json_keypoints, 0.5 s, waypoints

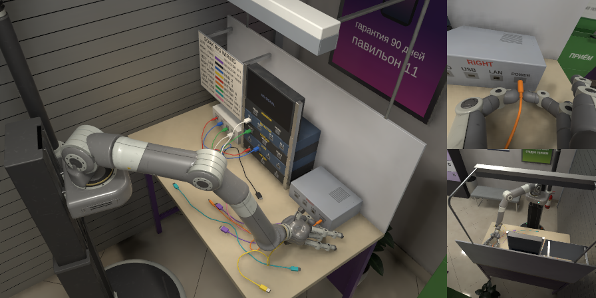R 815 -236 36, 90 17 -41, 22 -97 9, 4, tips 0 -16 158, 30 103 173, 0 11 159, -30 102 173. Camera 147 -994 1338, 25 68 -69, 94 -35 0
{"arm": {"points": [707.8, -256.4, 85.6, 812.6, -224.7, 35.3, 817.9, -247.6, 37.4], "thumb": [0.0, -15.8, 157.7], "index": [30.3, 103.0, 173.0], "middle": [0.0, 11.2, 159.3], "ring": [-30.3, 102.0, 173.3]}}

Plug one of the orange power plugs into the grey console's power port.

{"arm": {"points": [718.6, -252.3, 86.0, 824.1, -222.3, 36.1, 828.6, -241.7, 38.0], "thumb": [0.0, -7.6, 153.7], "index": [30.3, 98.5, 175.2], "middle": [0.0, -2.0, 152.5], "ring": [-30.3, 95.2, 176.4]}}
